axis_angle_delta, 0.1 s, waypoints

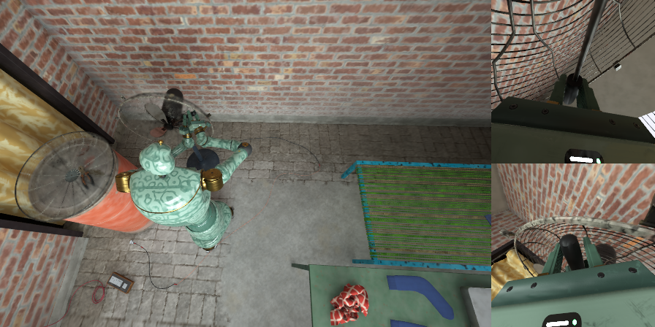R 557 -59 1196, 87 37 33, 49 -58 -65, 38. L 556 -17 1161, 57 -15 81, -67 48 56, 26. Base. Camera -341 -459 2359, 40 3 -91, -1 -100 -4

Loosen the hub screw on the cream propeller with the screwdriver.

right position: 0.3 0.0 -0.2; rotation: 0.03 0.92 -0.38 11.5
left position: 0.0 -0.1 -0.1; rotation: 0.37 -0.01 0.93 0.2; gripper: 1.7
base: -0.1 0.0 0.0
